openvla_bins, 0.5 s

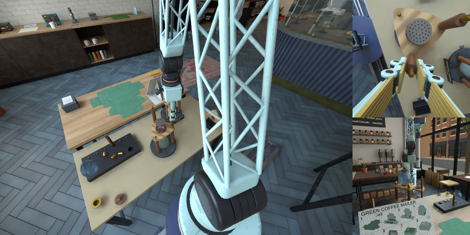R -27 -12 797, -1 66 75, -24 -73 64, 23. Base. Camera 1661, 0 -66 -75

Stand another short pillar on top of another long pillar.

128 133 134 128 128 128 0 128 128 128
